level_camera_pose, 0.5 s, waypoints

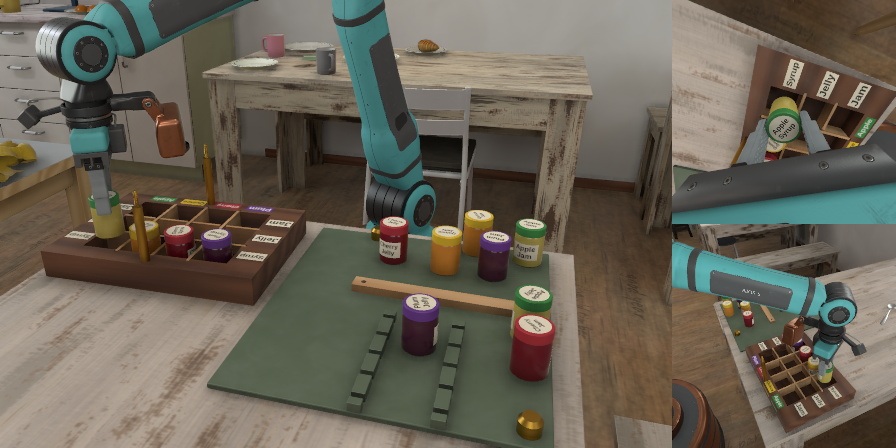R -357 358 872, 0 100 1, -26 0 97, 43. Camera 467, 0 42 91, 100 1 0
R411589468500600501474500597043

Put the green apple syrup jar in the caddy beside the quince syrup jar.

R411593468500600501474500597039
